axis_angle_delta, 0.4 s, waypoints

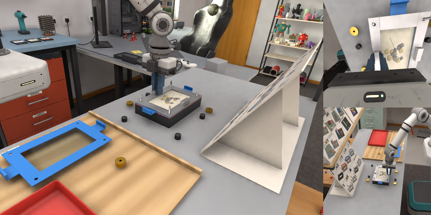R 514 369 56, 0 0 -100, 99 -10 0, 14. Base. Camera 881 -238 369, -44 77 -47, 85 52 6

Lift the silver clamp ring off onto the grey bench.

position: 0.0 0.0 4.3; gripper: 0.7
base: 0.0 0.0 0.0
